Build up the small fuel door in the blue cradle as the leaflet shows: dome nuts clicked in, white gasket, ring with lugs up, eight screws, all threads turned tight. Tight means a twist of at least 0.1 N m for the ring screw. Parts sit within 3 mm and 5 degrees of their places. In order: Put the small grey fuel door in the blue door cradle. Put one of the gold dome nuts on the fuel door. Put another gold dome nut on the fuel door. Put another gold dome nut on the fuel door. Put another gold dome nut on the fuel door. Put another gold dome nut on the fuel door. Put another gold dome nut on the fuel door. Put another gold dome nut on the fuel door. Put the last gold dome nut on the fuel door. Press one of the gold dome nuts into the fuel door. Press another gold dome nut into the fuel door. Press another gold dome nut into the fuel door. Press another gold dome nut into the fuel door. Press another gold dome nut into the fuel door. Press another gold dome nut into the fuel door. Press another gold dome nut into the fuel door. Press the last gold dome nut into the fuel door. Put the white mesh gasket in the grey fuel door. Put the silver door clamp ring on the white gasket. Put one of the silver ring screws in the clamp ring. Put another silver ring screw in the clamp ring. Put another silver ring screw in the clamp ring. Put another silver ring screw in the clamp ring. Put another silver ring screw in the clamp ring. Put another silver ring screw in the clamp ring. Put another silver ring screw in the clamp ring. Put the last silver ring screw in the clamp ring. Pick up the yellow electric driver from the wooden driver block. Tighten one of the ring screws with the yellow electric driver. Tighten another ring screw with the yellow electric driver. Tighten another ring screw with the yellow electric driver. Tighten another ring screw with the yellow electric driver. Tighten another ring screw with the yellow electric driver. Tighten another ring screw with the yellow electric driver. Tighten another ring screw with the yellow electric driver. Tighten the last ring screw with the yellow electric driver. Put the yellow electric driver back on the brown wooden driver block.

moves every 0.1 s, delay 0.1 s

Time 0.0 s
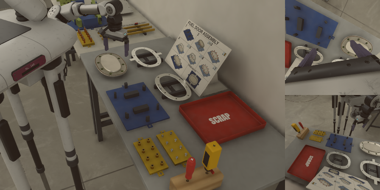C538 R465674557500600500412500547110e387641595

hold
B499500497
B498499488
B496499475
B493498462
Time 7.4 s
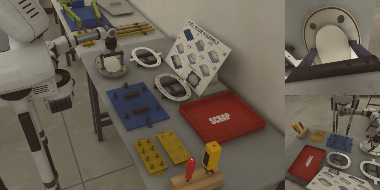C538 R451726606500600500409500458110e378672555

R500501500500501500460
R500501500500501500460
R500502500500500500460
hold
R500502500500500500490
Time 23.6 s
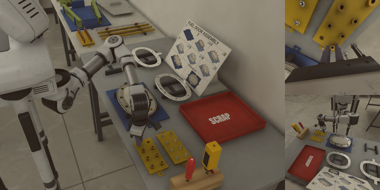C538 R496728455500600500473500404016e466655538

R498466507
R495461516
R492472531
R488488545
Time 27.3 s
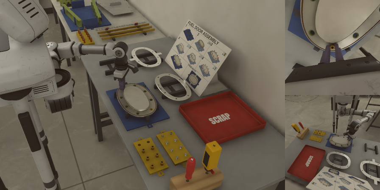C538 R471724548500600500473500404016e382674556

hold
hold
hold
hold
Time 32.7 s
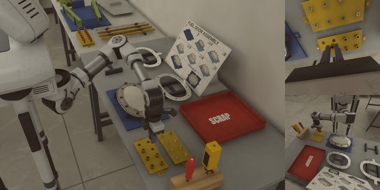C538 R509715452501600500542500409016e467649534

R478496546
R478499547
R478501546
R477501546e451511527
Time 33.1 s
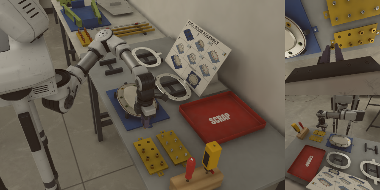C538 R499713471501600500542499409016e447651548

R477500546
R478500547
R478500547
R478500546
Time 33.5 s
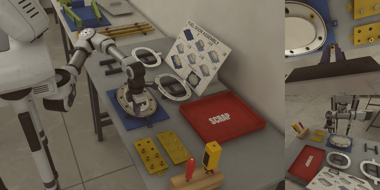C538 R489713491501600500542499409016e424656557

R477500546
R477500546
R478500546
R478501546
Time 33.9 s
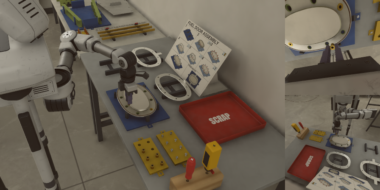C538 R479713511501600499541499409016e401661559

R480503542e460516496
R483505536
R489510523
R495513511
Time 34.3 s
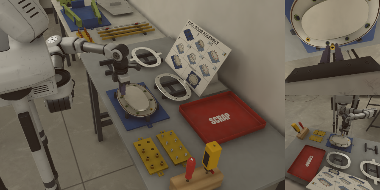C538 R471715527501600499542499409016e386667557

R499509503
hold
hold
hold
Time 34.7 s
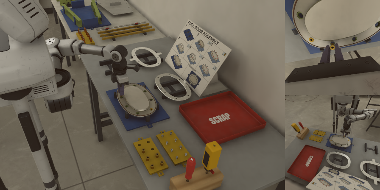C538 R470718529500600500541500409016e385668557

R500502500
R500504500
R500505500
R501505500
R501506500
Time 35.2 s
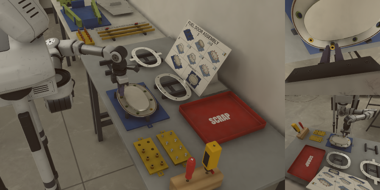C538 R470719529500600500541500409016e386669557

R500506500
R500506499
R500506500
R500506500
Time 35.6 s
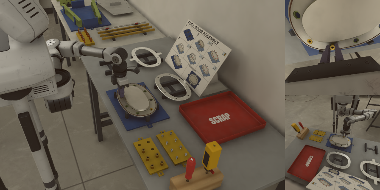C538 R471722529500600500541500409016e386670557

R500505500
R500504500500500500510
hold
hold
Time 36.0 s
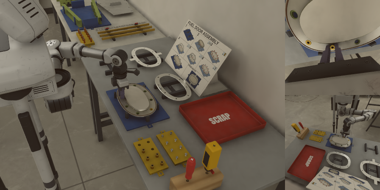C538 R471724529500600500541500409016e385671557

hold
hold
hold
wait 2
R500491499
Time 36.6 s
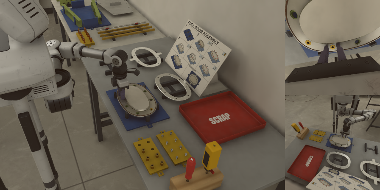C538 R471724529500600500541500409026e385671557

R501483495500500500503
R507485480
R513491463
R516496454
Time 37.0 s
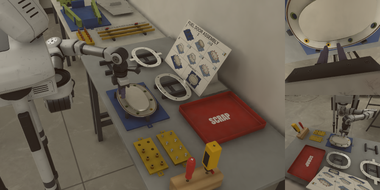C538 R474718520500600500541500409029e392666558

R516499452
R516500451500500500500
R516500451e554491499
R517500451
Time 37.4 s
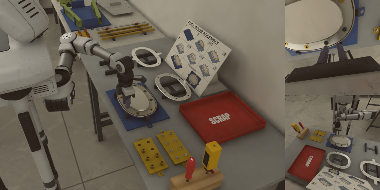C538 R481718500500600500541500409029e414661559

R517500451
R517500451
R517500451
R516500451
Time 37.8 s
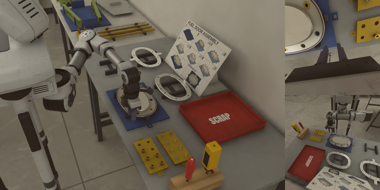C538 R488718479500600501542501409029e439655553

R516500451e554493474
R516500451e552495470
R517500452e548495468
R516501453
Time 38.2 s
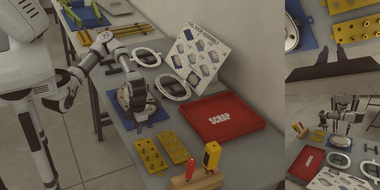C538 R495718458500600500542501409029e461652541

R514503457
R510508470
R506512485
R502509495
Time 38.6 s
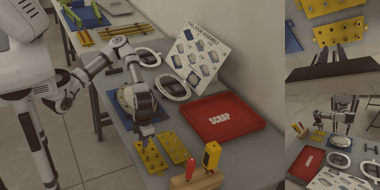C538 R500721445500600501542501409029e474652530

hold
hold
hold
R500509500
R500517500
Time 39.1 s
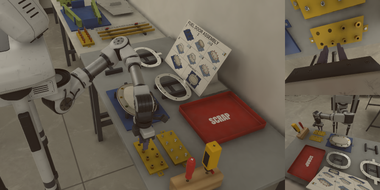C538 R500722445500600500542500409029e474653530

R500518500
R500514500
R500508500
hold
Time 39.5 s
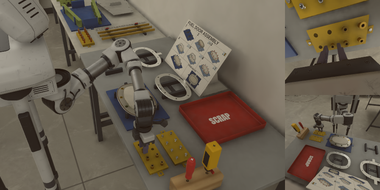C538 R500729445500600500541500409029e475655529

hold
R500499500500500500471
hold
R500500500
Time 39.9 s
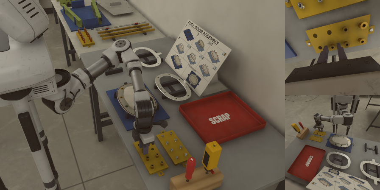C538 R500729445500600500541500409026e475655529

hold
hold
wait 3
R500491500
R499479501
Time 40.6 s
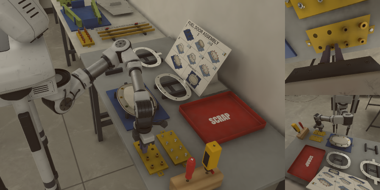C538 R500729445500600500541500409016e475655529

R498467506
R496461513e483487512
R491471528
R487487542
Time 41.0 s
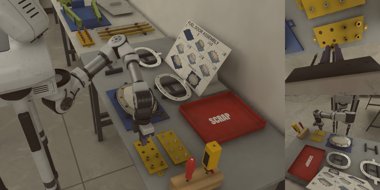C538 R499715448501600500541500409016e467650535

R485497550
R484499551
R484500551
R484501551e447514528
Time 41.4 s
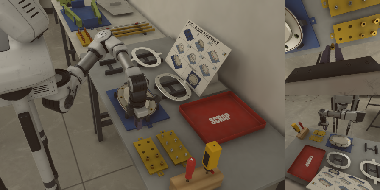C538 R492713469500600500541500409016e446653550

R484500550e446516524
R484500550
R484500550
R485501550
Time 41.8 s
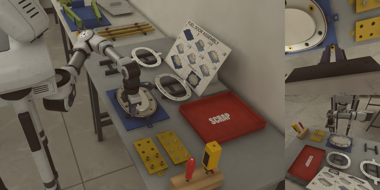C538 R485713491500600500541500409016e422659558

R486502547
R488505540
R492510526
R496514512
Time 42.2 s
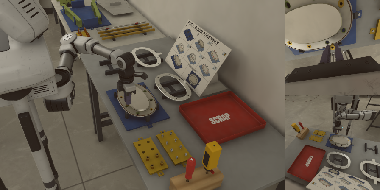C538 R479715509500600500541500409016e404665560

R499510504
hold
hold
hold
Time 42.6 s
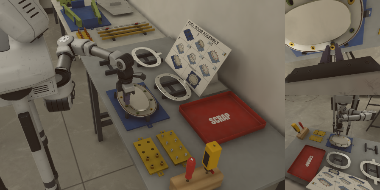C538 R478718511500600500541500409016e403666560

R500501500
R500503500
R500505500
R500506500
R500506499
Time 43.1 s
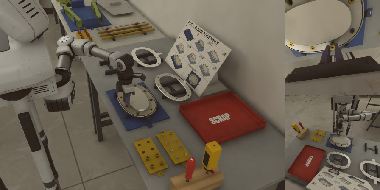C538 R478719511500600500541500409016e403667560

R500506499
R500506500
R500505500
R500505500
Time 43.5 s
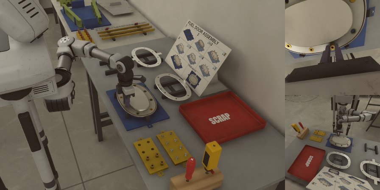C538 R478722511500600500541500409016e403668560

R500506500
R500505500500500500510
hold
hold
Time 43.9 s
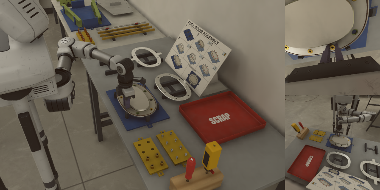C538 R478724511500600500541500409016e403669560

hold
hold
hold
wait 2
R501490499
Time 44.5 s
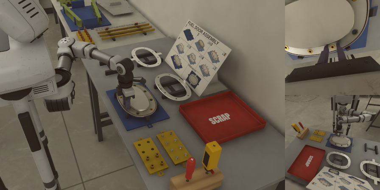C538 R478724511500600500541500409026e403669560

R503482495500500500503
R510485480e524491500
R518492464e544491499
R522497455e556489495
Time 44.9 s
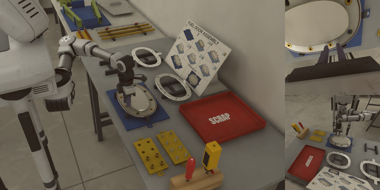C538 R481719505500600500541500409029e414665560

R523499452e559488491
R523500452e560490486
R523500452e558490482
R523500452e556492478
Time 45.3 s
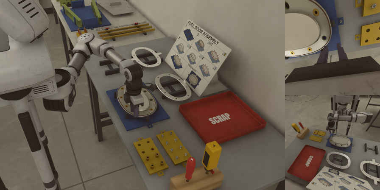C538 R492718485500600500541500409029e439660554

R523500453e554493474
R523500453e551494471
R523499453e548495468
R523500453
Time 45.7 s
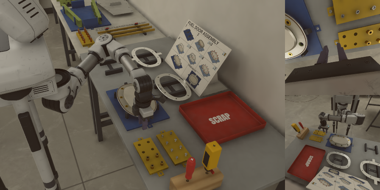C538 R502718465500600500541501409029e462657542

R523500453
R522501454
R520503457
R514508470
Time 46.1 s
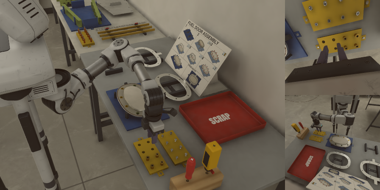C538 R512718445500600501541501409029e479656526

R508511484
R503509495
R501503499
hold
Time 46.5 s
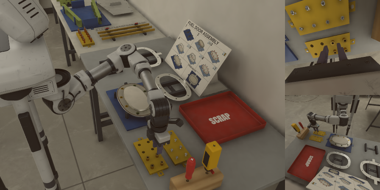C538 R515722439500600501542501409029e482657522

R500500500
R500502500
R500509500
R500516500
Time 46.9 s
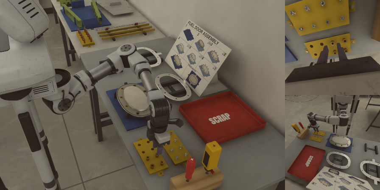C538 R515723439500600500541500409029e482658522

R500518500
R500514500
R500508500
hold
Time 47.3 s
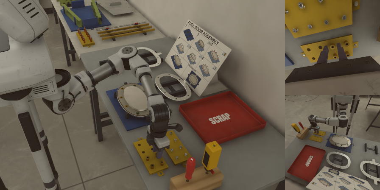C538 R515729439500600500541500409029e483661522

hold
R500499500500500500471
hold
hold
hold
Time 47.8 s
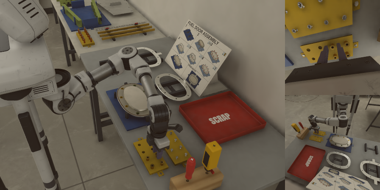C538 R515729439500600500541500409017e483660522

hold
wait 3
R500490500
R500478501
R500465508e492488506
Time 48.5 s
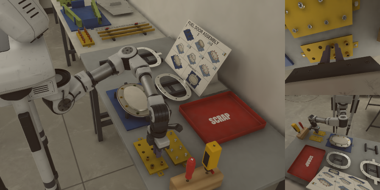C538 R515726439500600500541500409016e482658522

R499460517
R498472533
R497488547
R497498555
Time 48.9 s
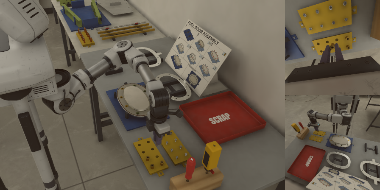C538 R514713449501600500542500409016e473655532

R497500556
R497500555
R497501555
R498501556
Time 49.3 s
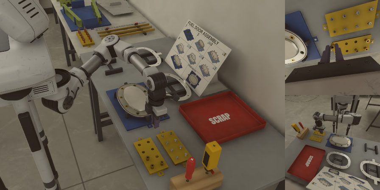C538 R513713473500600500541500409016e456657546

R498500556e463509522
R497500555e463510520
R497500555e464509517
R497500555
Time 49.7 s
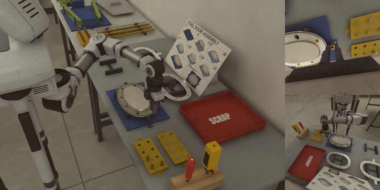C538 R511713497500600500541500409016e440661554

R497500554
R497502551
R498504545
R499510530
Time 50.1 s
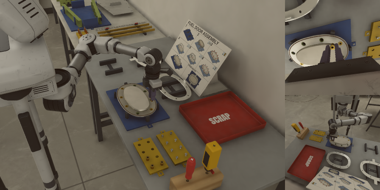C538 R510714519500600500541500409016e428663558

R500514515
R500511504
R500504501
hold
